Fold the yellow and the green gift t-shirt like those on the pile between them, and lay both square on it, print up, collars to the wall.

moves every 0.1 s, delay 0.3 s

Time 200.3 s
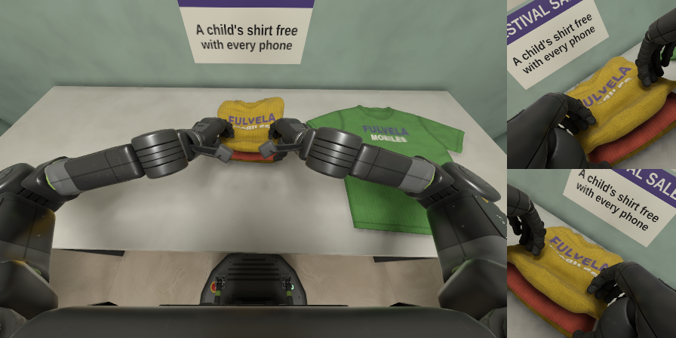C559 R517595325479595521491476597053t515513625i521580625m504580625r488581621l473583609e604582284 L483595327524594523481528406052t515487625i521419625m504420625r487419621l472417609e389576283 E500550

R500486491498500500500 L500486492499500500500
R501484492 L500484492499501500500
R508485497500495499500 L493485496499505501500
R517488502501490498500 L484488501500509502500
R523489504502487498500 L478490504501512503500
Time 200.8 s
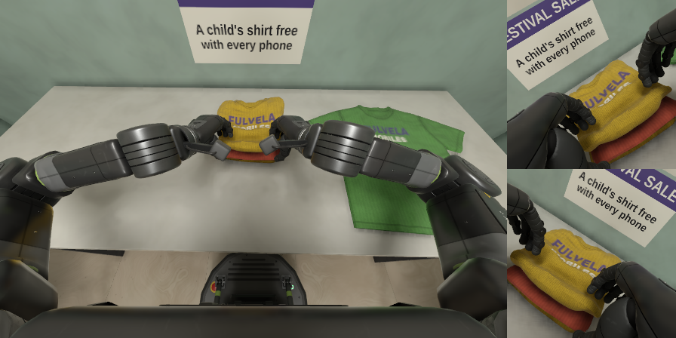C559 R517588321478596518490479597052t515513625i521580625m504580625r488581621l473583609e602578287 L482588323525595520479525405052t515487625i521419625m504420625r487419621l472417609e390573285 E500550

R524490504502486498500 L477490504501513503500
R525490505502486498500 L477489505501513503500
R525490505502486497500 L477490505501512503500
R524490505502486497500 L477490505501512503500
R524490505502486498500 L477490505501513503500e485484478
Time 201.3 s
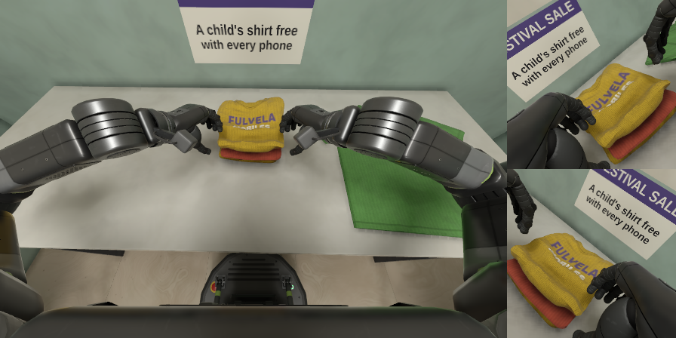C559 R529583323479596516467478592052t515513625i521580625m504581625r488581621l473583609e617572275 L471583325523596516459525413052t515487625i521419625m504420625r487419621l472417609e378566274 E500550

R524490505502487498500e517491477 L477490505501513503500
R524490505502487498500 L477490504502512503500
R516494503502491498500 L484493502501508502500
R507496501501496499500 L493496501501504501500
R501499499
